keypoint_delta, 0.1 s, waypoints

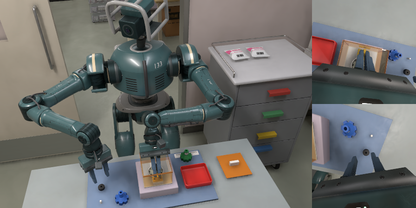R -241 840 670, 5 100 -7, -80 0 -60, 42. L -25 832 672, 8 86 -51, -99 -1 -17, 5. Base. Camera 927, -2 60 80, 100 3 0

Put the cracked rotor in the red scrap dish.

R506451515519495465512495476 L500499500505501501495501500 B500500500
